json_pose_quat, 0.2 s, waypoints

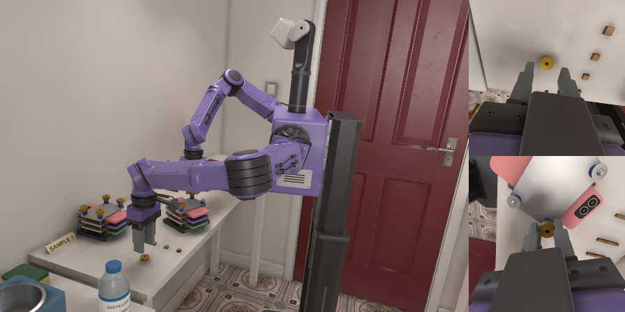R 396 62 106, 0 0 -100, 97 24 0, 24. L 455 369 53, 0 0 -100, -24 -97 0, 40. Base. Camera 123 1192 566, 11 -96 -27, -99 -13 6
{"right": {"position": [0.396, 0.062, 0.106], "rotation": [0.001, -0.615, -0.789, -0.001], "gripper": 0.024}, "left": {"position": [0.455, 0.369, 0.053], "rotation": [0.000, 0.992, -0.122, 0.001], "gripper": 0.040}, "base": [0.000, 0.000, 0.000]}

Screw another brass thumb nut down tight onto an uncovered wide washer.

{"right": {"position": [0.396, 0.062, 0.107], "rotation": [0.000, -0.838, -0.546, -0.001], "gripper": 0.020}}
